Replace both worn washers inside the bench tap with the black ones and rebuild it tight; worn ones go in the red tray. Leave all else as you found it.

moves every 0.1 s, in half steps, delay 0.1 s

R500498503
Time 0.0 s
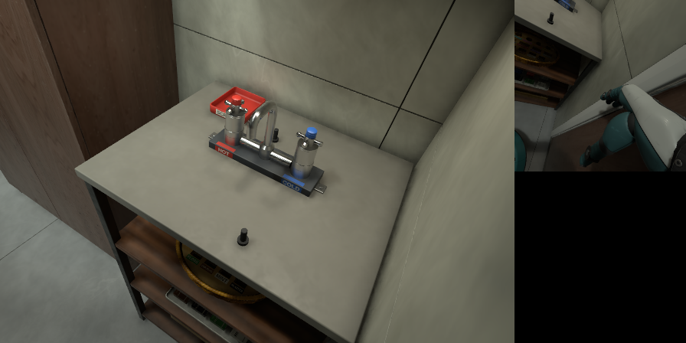C545 R495605231500600500579500562096t515488623i521606624m504606625r487607622l472604602e415580170

R500502503
R501514504e504514495
R501532504e503532498
R500550503e502544496
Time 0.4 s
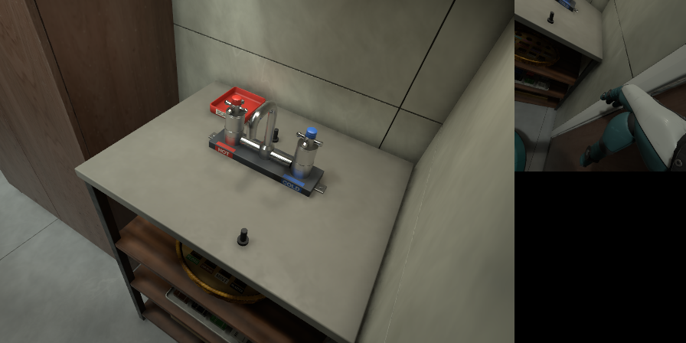C545 R495607231500600500579500562096t515488623i521606624m504606625r487607622l472604602e415580170

R500552503e501546494
R500548503e501544494
R500544503e504542495
R500540503e505542494
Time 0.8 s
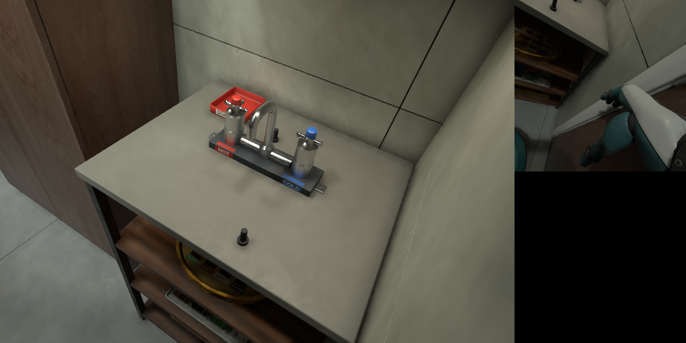C545 R495619231500600500579500562096t515488623i521606624m504606625r487607622l472604602e414589170

R500540503e507542492
R500540503e507542492
R500532503e510542493
R501516504e511532492
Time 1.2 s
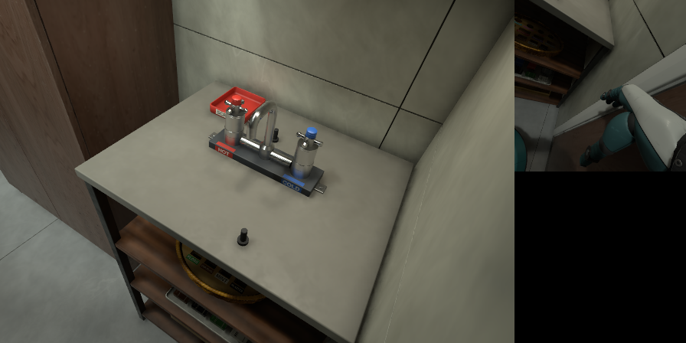C545 R494628231500600500579500562096t515488623i521606624m504606625r487607622l472604602e414598170

R501502504
hold
hold
hold
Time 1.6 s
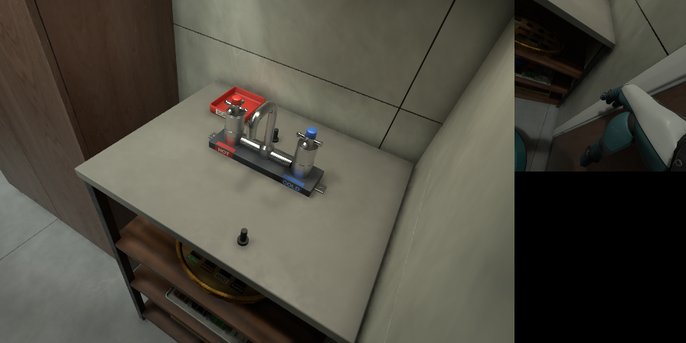C545 R495629231500600500579500562096t515488623i521606624m504606625r487607622l472604602e416603169

hold
B500501501
B499506507
B497516519
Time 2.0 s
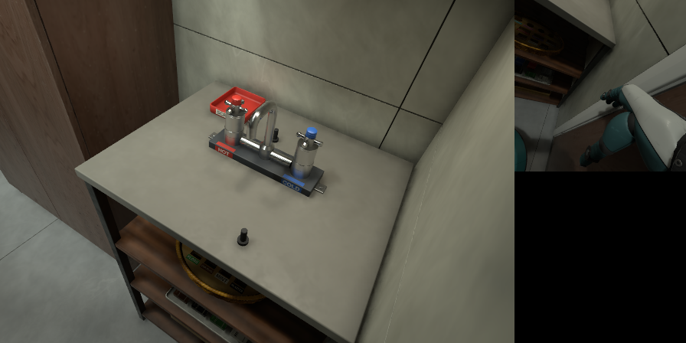C545 R495629231500600500579500562096t515488623i521606624m504606625r487607622l472604602e416603169

B495527534
B493537547
B491546557
B490552564
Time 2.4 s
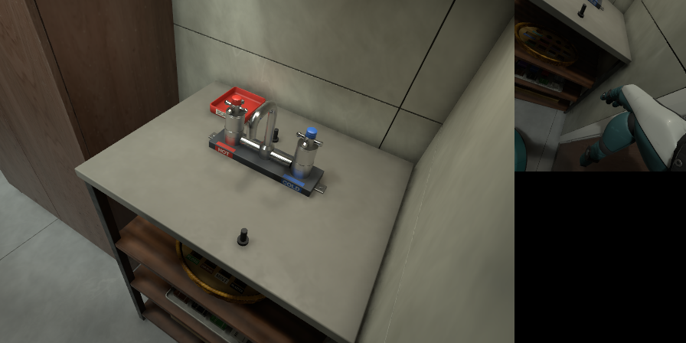C545 R485629249500600500572500570096t515488623i521606624m504606625r487607622l472604602e413603179

B489555568
B488556570
B488553566
B490549561
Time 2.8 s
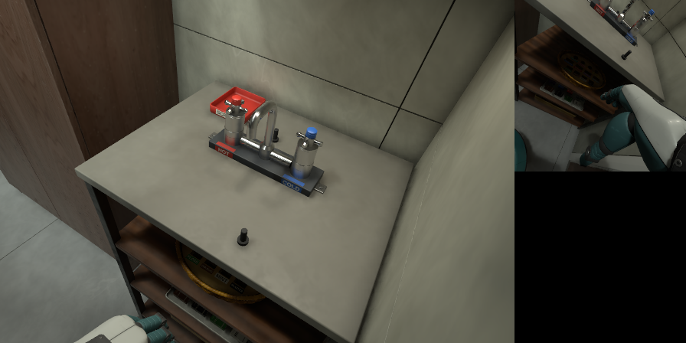C545 R463629281500600500557500582096t515488623i521606624m504606625r487607622l472604602e407603196

B492542553
B494532541
B496522528
B498510513
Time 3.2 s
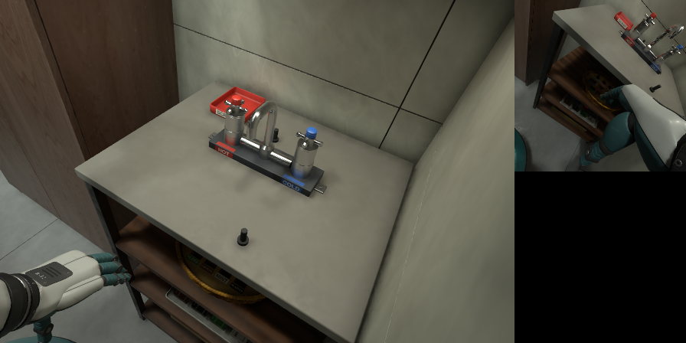C545 R443629299500600500544500590096t515488623i521606624m504606625r487607622l472604602e400602208

hold
hold
hold
hold
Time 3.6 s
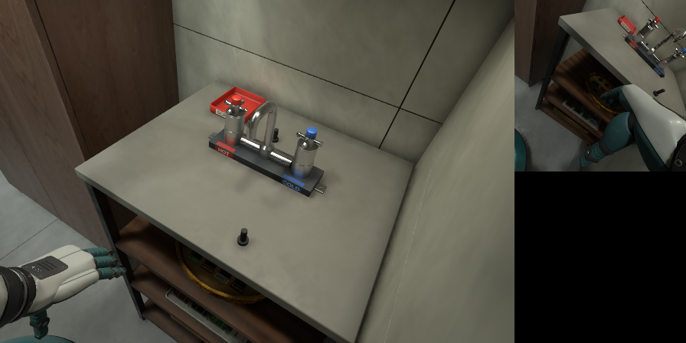C545 R442629300500600500543500590096t515488623i521606624m504606625r487607622l472604602e399602209

hold
hold
hold
hold
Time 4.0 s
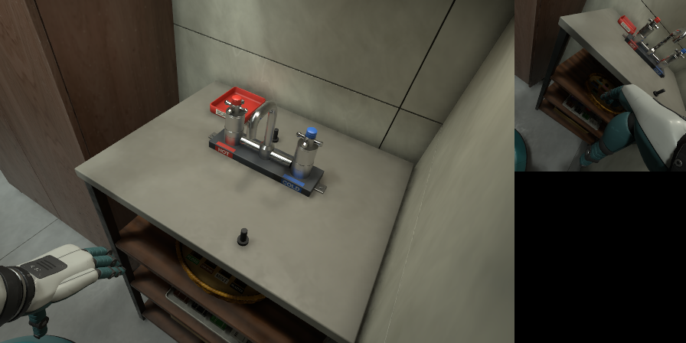C545 R441629300500600500543500590096t515488623i521606624m504606625r487607622l472604602e398603210

hold
R498498502 E487500
E461499
E427497
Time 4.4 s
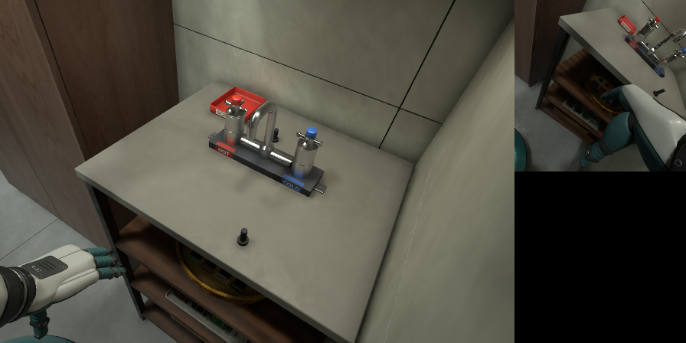C545 R442629300500600500543500590096t515488623i521606624m504606625r487607622l472604602e398603210

E394496
E370496
E360496
E366496
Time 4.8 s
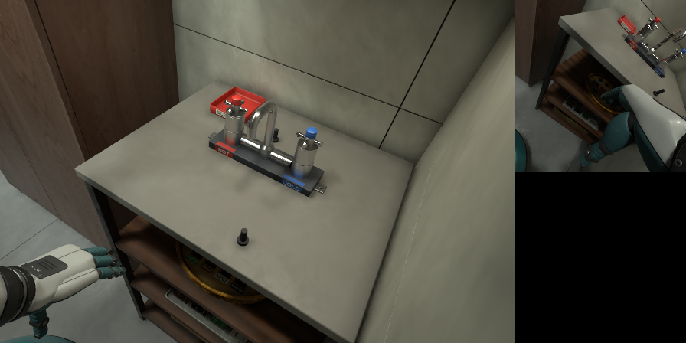C545 R442629300500600500543500590096t515488623i521606624m504606625r487607622l472604602e398603210

E386496
E419497
hold
hold
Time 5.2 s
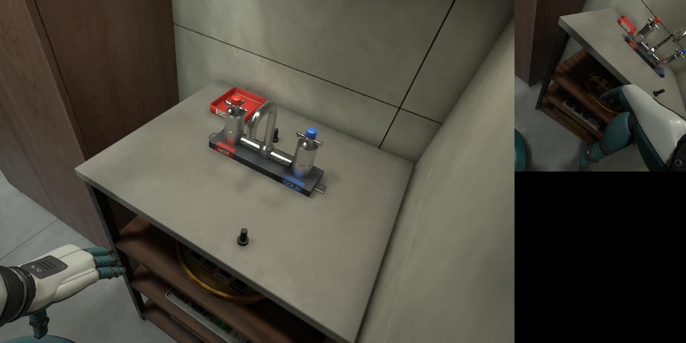C545 R442629300500600500543500590096t515488623i521606624m504606625r487607622l472604602e398603210

hold
hold
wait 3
Rm500499500
Ri498500500m500488501r500494501l500499500
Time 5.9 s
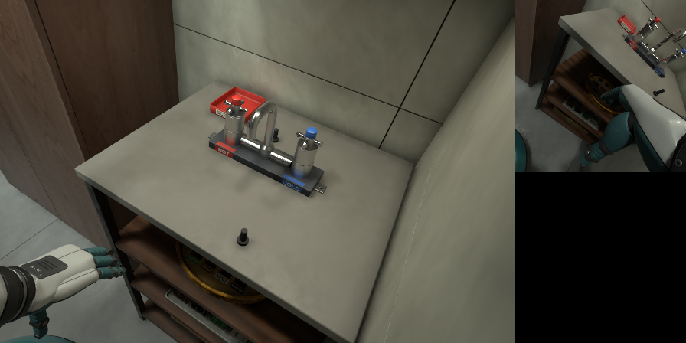C545 R442629300500600500543500590096t515488623i521606624m504606625r487607622l472604602e398603210

Ri496500500m500457488r500467498l502482507
Ri495500500m501442464r502439474l505451500
Rm502457455r502446453l507438474
Ri498500500m502481466r504471452l505458454
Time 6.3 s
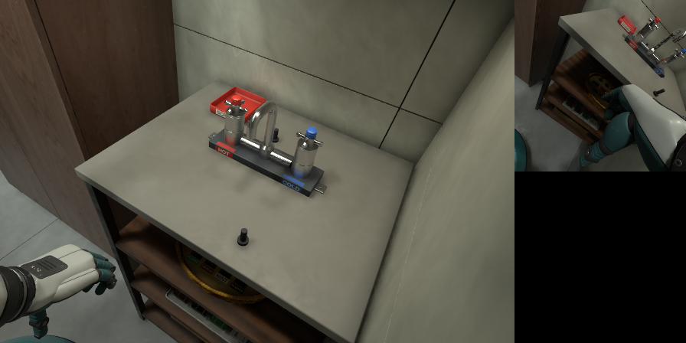C545 R442629300500600500543500590076t515488623i517605624m505553602r486555608l474567608e398603210

Rm501496486r502493474
Rm501498493r500499492l501500481
Rm500500495r500500495l501500493
R500494511502498501500t500510501i500490501r500501495
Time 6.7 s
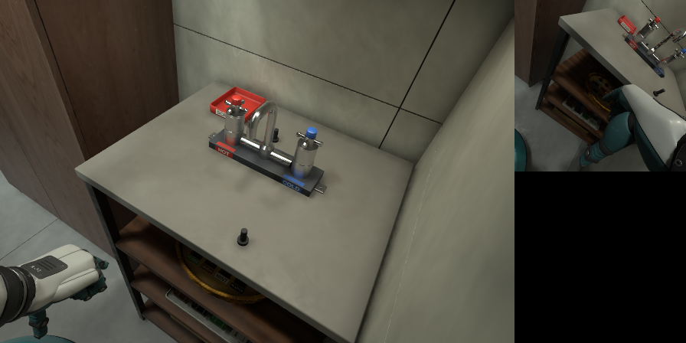C545 R442629300500600500543500590072t515488623i515605624m506543577r490540570l479539562e398603210

R502486525504494500500t500512501i500489501
R506472545506488501500t500514501i500487501
R510458564508482501500t500512500i500487500
R515446577509478500500t500513500i500487500
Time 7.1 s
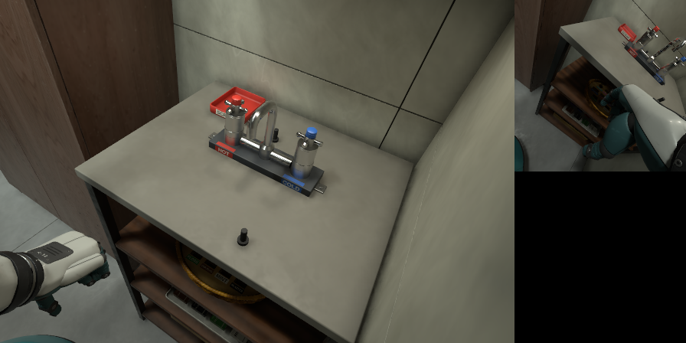C545 R443625306499600504538497593051t515502624i515592625m506544574r490541566l479539560e402604213

R519440583509474500500t500513500i500488500
R522436582507472499500t500512500i500488500
R525430580505472498500t500510500i500489500
R529426572502472496500t500508500i500495500
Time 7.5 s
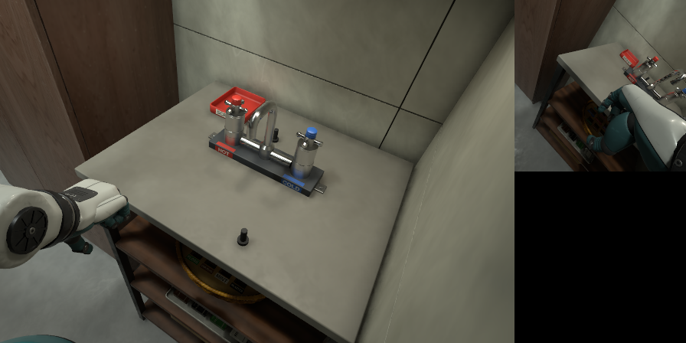C545 R447613323499600509520491598028t515517624i515575625m506544574r490541566l479539560e418607229

R536424567500472496500t500502500i500497500
R543420559498474495500t500502500
R549418551495476496500t500507498i500490498m500500499r500500499l500500499
R553416539493478497500t500502500i499499500m500500501r500499500l500501500
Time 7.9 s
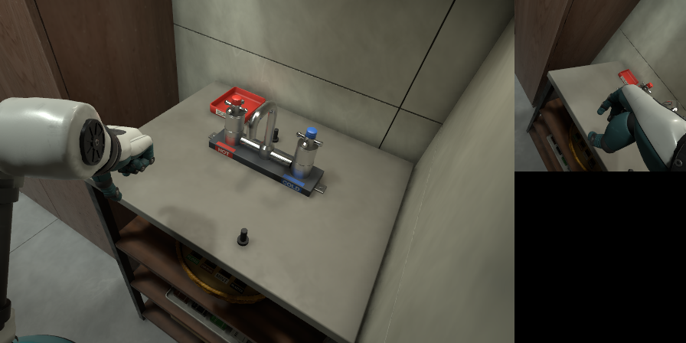C545 R456598336500600508501492600020t515522624i516571625m506544574r490541566l479539560e438603247

R555414529493482497500m500500501
R554412520494486499500r500500501l500500501
R553414513494488499500
R546428505496490500500
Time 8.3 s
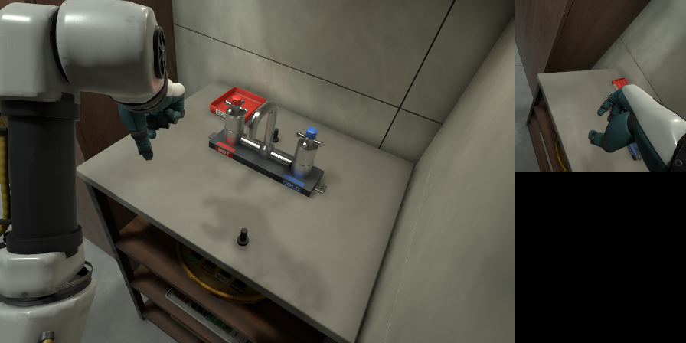C545 R468581341501600503488498599018t515524624i515570625m506544575r490540566l479539560e455589260

R532448501497494501500
R518466499497496501500
hold
hold
